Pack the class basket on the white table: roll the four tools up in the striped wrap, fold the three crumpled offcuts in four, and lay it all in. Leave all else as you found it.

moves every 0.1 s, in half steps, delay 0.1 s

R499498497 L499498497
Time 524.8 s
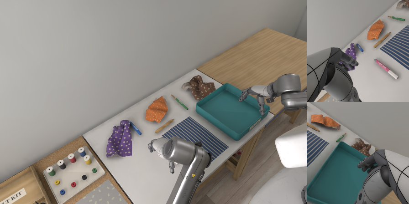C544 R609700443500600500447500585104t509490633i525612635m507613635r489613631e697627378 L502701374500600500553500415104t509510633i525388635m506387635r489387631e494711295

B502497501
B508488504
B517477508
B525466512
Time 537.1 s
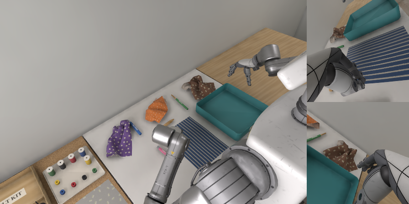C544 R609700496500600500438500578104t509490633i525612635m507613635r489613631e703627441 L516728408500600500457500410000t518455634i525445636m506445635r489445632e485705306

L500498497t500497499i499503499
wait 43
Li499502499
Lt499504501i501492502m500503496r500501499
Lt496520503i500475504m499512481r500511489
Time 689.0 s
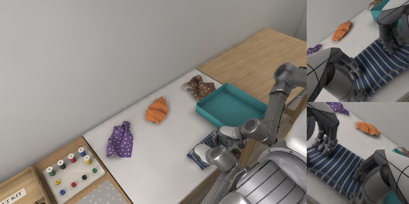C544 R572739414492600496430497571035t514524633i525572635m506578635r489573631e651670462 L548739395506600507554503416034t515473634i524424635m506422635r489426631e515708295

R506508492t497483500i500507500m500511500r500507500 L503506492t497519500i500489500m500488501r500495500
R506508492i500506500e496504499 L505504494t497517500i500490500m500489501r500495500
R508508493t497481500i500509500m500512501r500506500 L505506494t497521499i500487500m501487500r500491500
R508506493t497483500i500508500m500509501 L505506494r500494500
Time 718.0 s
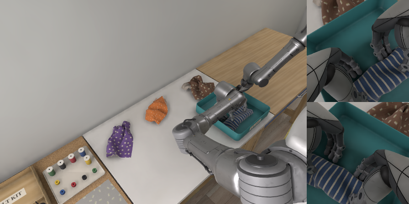C544 R609734471520583447438552559048t513520634i525583635m507584635r489583631e674612472 L590734456547583468543448426049t513481634i525417635m506416635r489416631e525674380

R493498505507500508500i500503500m500512500r500504500 L495498503506500505500m500491500r500494500
R493498505508500506500t500499500r500503500 L493498505508500503500t500501500m500494500
R493494505508500506500r500501500 L493494505509500505500m501496501
R495488503508502506500m500505501r500499500 L495488503508500506500m501498501
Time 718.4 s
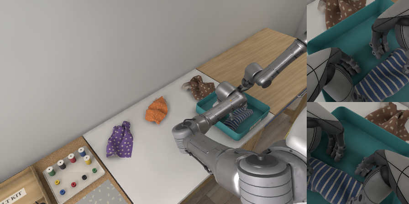C544 R608733473516586452436546561059t513515634i525587635m507593635r489589631e678614471 L589734458544586473545453424058t513485634i525414635m506408635r489410631e524674380

R496480502508502506500m499500501 L496478502508500506500m501501501r500501500
R497472500508500506500m500492500 L497470500508500506500m500506500r500503500
R496466502508500506500m500491500 L496466502508500506500m500506500
R494464501508500506500m500493500 L496464502508500506500
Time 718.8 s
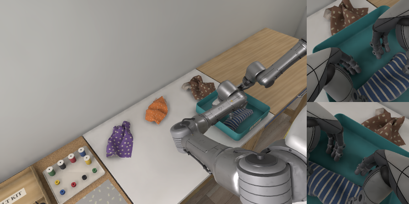C544 R607729474512589457434540564058t513515634i525587635m506592636r489587631e683613469 L588729459540589478547460421057t513485634i525414635m507410636r489411631e522672380

R497464500509500507500m500496500 L496462502509500507500m500502500r500501500e493480509
R498462499511500509500 L498460499509500507500e493480509
R500458497511500509500 L501458496511500509500e493482509
R501456496513500510500 L504456495513500510500
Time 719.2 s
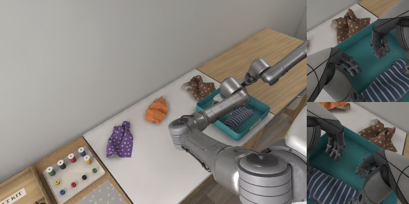C544 R606720475506593464432530567056t513515634i525587635m506587635r489587631e690610466 L587720460534593486550469419055t513485634i525414635m507413636r489412631e520669382

R501464496511500509500 L501466496511502509500
R501478496506500505500 L500478497506502505500
R500490497 L500488497503500502500
hold
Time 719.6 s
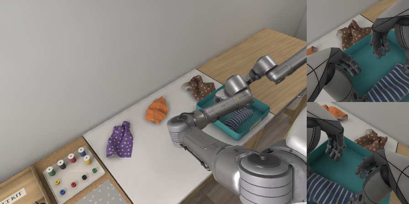C544 R606715475503595469431524568056t513515634i525587635m506587635r489587631e694609464 L587715460529595491550476417055t513485634i525414635m507413636r489413631e519667382

R500498497
hold
Rt500501500i500498500m500498500r500498500 L500498497t500499500i500502500m500502500r500502500
R497498498502500501500t501504500i500495500m500495500r500495500 L494498495t501496500i500505500m500506500r500505500
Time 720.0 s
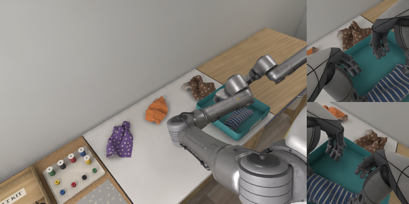C544 R606715475503595469431524568056t513515634i525587635m506587635r489587631e694609464 L588715460529595491550476417055t513485634i525414635m507413636r489413631e519667382

R490496500m500495500r500495500 L485498493r500505500
R479494501503500500500t501505500i500495500m500495500r500495500 L469496488500500503500t501496500i500505500m500505500r500505500
R469494501504500501500t500501500i500499500m500499500 L454492484502500504500t500499500i500501500m500501500
R460492502506500499500t500506499i500497500m500498499 L441490478501500506500t500494499i500503499m500502499
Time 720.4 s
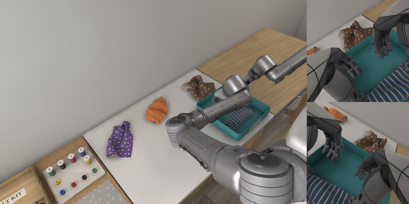C544 R603715476502596471431523569045t513520634i525581635m506581635r489582631e692610465 L583715459528595491551477417045t513481634i525420635m507419636r489418631e514667380

R456490504507500501500t500501500i500499500m500499500e462504519 L435490476501500506500t500499500i500501500m500501500
R453488504507500501500t500503500i500498500e462504519 L432490477502498507500t500499500m500501500
R455490502507502501500t500510498i500494499m500496499 L432492477502498507500t500492499i500504500m500503500
R455490502507502501500t500500501i500500501m501500500 L432492477499500507500t500499500i500499500m499500500e451486474
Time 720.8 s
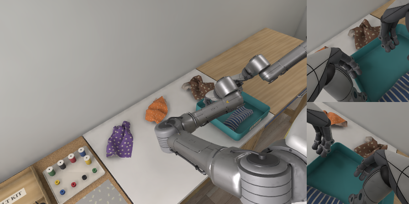C544 R594713477502597475431520570041t514522634i525579635m506580635r489581631e685612468 L569713455524597493553481417042t514479634i525421635m507420635r489419631e504666373

R455490505507500501500t500498500i500501500m500501500 L433490478499500507500t500501500i500499500m500499500e453484473
R455490505507500501500 L433490478502500507500e455484470
R453490504507500501500 L432490477502500507500e455486467
R453492501507500501500 L432492477501500506500e458486466
